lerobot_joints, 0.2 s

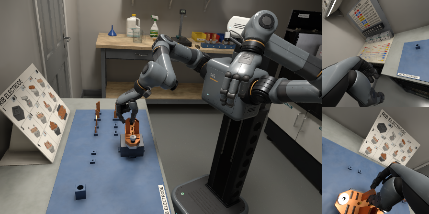R joints 111 27 -94 76 87 -92 109, 644 26 165, -9 2 -100, 75 -65 -8, 5, tips 17 31 123, 25 60 124, 6 45 63, -14 43 56. L joints 139 106 -100 120 93 -97 64, 474 355 375, -1 0 -100, -88 -47 1, 35, tips 17 -21 124, 26 -72 125, 6 -72 124, -13 -40 67. Torso joints 583. Base. Camera 991 779 650, -49 -74 -45, -85 51 9
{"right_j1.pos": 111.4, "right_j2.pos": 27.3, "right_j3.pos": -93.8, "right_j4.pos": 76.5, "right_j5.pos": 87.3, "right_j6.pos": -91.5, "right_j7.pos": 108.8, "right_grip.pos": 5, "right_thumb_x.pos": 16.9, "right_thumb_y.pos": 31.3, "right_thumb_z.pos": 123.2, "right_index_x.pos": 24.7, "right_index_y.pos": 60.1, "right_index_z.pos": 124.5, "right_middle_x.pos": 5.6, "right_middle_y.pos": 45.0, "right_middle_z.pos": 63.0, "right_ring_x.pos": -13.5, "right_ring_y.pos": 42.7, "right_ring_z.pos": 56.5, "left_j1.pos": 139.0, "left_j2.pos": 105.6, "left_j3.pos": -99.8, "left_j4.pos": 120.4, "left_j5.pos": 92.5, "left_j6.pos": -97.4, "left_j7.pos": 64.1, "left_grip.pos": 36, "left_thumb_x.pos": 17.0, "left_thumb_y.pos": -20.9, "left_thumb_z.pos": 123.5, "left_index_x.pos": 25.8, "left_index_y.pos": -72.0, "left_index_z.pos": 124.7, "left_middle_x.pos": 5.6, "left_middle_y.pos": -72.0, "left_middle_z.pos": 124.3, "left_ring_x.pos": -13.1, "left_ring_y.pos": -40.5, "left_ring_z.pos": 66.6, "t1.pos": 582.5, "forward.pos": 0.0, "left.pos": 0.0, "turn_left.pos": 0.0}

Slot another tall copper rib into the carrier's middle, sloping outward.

{"right_j1.pos": 111.2, "right_j2.pos": 27.4, "right_j3.pos": -94.1, "right_j4.pos": 77.3, "right_j5.pos": 86.7, "right_j6.pos": -91.2, "right_j7.pos": 109.4, "right_grip.pos": 0, "right_thumb_x.pos": 18.8, "right_thumb_y.pos": 39.4, "right_thumb_z.pos": 121.1, "right_index_x.pos": 23.7, "right_index_y.pos": 52.0, "right_index_z.pos": 121.8, "right_middle_x.pos": 5.6, "right_middle_y.pos": 45.1, "right_middle_z.pos": 63.0, "right_ring_x.pos": -13.4, "right_ring_y.pos": 42.8, "right_ring_z.pos": 56.4, "left_j1.pos": 139.0, "left_j2.pos": 105.6, "left_j3.pos": -99.8, "left_j4.pos": 120.4, "left_j5.pos": 92.5, "left_j6.pos": -97.4, "left_j7.pos": 64.1, "left_grip.pos": 36, "left_thumb_x.pos": 16.6, "left_thumb_y.pos": -20.7, "left_thumb_z.pos": 123.5, "left_index_x.pos": 26.2, "left_index_y.pos": -72.0, "left_index_z.pos": 124.8, "left_middle_x.pos": 5.6, "left_middle_y.pos": -72.4, "left_middle_z.pos": 124.3, "left_ring_x.pos": -13.3, "left_ring_y.pos": -40.4, "left_ring_z.pos": 66.7, "t1.pos": 582.5, "forward.pos": -0.2, "left.pos": 0.0, "turn_left.pos": 0.0}
